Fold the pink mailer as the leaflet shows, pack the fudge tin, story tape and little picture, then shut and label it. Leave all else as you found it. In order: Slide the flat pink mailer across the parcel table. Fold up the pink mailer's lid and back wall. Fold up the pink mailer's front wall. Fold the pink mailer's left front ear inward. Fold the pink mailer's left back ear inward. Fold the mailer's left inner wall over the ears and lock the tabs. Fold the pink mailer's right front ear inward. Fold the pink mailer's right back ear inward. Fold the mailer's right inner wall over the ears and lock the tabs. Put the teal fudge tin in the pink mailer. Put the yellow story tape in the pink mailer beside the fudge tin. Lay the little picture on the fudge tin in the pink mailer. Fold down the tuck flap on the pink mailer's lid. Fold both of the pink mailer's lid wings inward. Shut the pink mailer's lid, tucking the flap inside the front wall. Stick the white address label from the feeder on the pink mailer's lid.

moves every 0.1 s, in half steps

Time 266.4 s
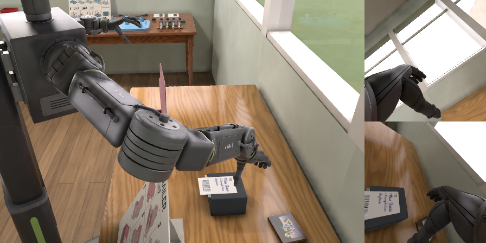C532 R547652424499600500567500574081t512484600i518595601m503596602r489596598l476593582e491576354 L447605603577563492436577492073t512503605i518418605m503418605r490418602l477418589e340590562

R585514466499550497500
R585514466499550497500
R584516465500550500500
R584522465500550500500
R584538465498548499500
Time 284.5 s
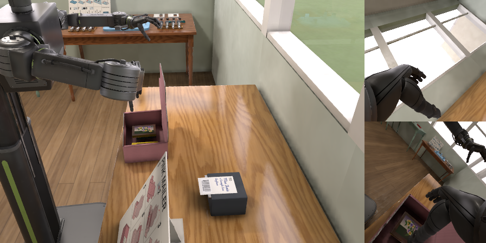C532 R450654533500600500486500599081t512488602i518591603m504591604r489592601l476590584e461587440 L466612631567563461438577518073t512503605i518418605m503418605r490418602l477418589e352598635

hold
Lm500501500
Lt500501500i498498500m500512498r500506500l500501501
Lt501504499i497495499m501534485r500527494l502517504
Lt501506499i496494499m501540470r501544475l505540496
Lt500506499i496495499m502531461r502541457l506548474
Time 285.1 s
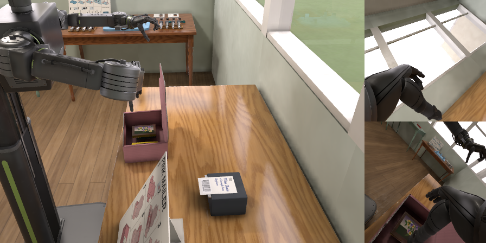C532 R450654533500600500486500599081t512488602i518591603m504591604r489592601l476590584e461587440 L466612631567563461438577518062t513508604i515412604m504455585r490453589l480446593e352598635

Lt500504499m501514471l503532459
Ll501511466
Lm500501495
Lr500500496l500499494
Lr500499496
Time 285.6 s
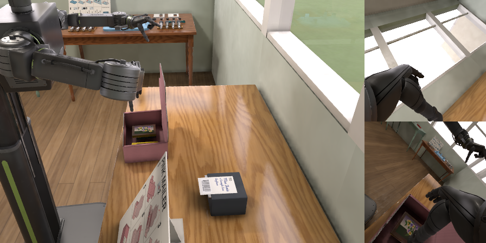C532 R450654533500600500486500599081t512488602i518591603m504591604r489592601l476590584e461587440 L466612631567563461438577518060t513510603i512412604m505463563r492467559l482468552e352598635

hold
Ri498500500m500491501r500496501l500499501
Ri497499500m500467493r500476500l501488505
Rt500501501i496499500m501451475r501448483l504459502
Ri496498500m501456463r502448461l506445481
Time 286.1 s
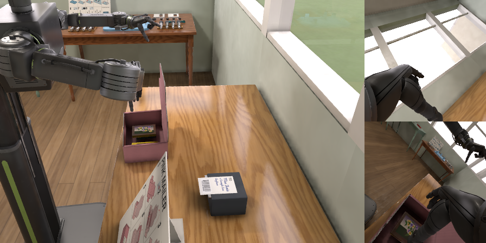C532 R450654533500600500486500599070t512488603i514590603m503551591r489554595l478564590e461587440 L466612631567563461438577518060t513510603i512412604m505463562r492466556l482467550e352598635

Rm502476468r503467456l505457463
Rr502490470
hold
Rt500501500m500500495r500500496l500500494
Rl500500496
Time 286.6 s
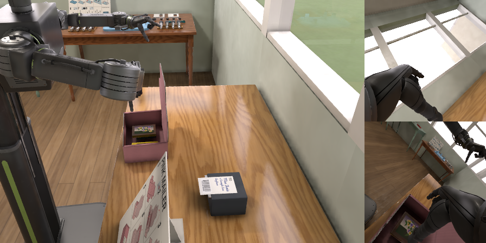C532 R450654533500600500486500599060t513489603i512589603m505537564r492534556l482532552e461587440 L466612631567563461438577518060t513510603i512412604m505463562r492466556l482467550e352598635

Rl500501498
R497488492504502502500t500509501i500490502l500500498 L496504489505504507500t500490501i500505501
R496468480506510505500t500510502 L492518474514510518500
R493448468509516509500t500509501 L490530460520516527500t500491501i500505501
R492438461510520511500t500512501i500488501m500500499r500500499l501500499 L489536450525518532500i500501499
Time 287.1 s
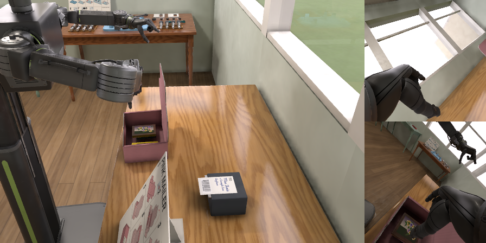C532 R449649530497600503492497600046t513499605i512579605m505537563r492534556l482532550e460586435 L465616627558572463432568527046t513501604i513421607m505463562r492466556l482467550e352594636

R491434458511520514500t500501500i500499500m501500500r500499500l501500500 L488538447527520535500i500499499
R493434459511520514500t500508500i500491500m500500499r500500499 L488538447527520535500
R493434459511520514500t500497500i500504500m500500501r500500501e471472435 L489540448526520537500i500497498
R492434461512520512500 L489540448526520537500i500497498
R493436459512520512500 L488542446529522536500t500499500i500495498
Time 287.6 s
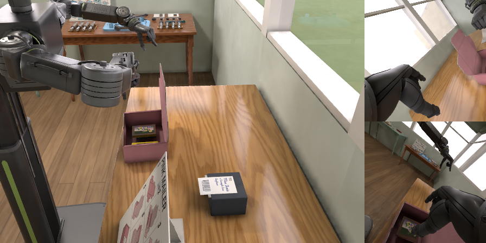C532 R448636523489599512506489599041t513503605i512576606m505537563r492534556l482532550e454581422 L462625618535589471424545547045t513500604i513423607m505463562r492466556l482467550e357585639

R495438460512520512500i500502499 L488544441529522536500t500487501i500504501m500500499r500500499l500500499
R498440457514520513500 L487548434528522534500t500499500i500494498m501500500r500501500
R503444457514520513500m500500499 L486552427528522534500t500502500i500497498r500501500
R509448458516518512500i500501500 L484560417528522534500i500495498m500500501r500500501
R514452458517518510500 L482566403529522532500l501500500
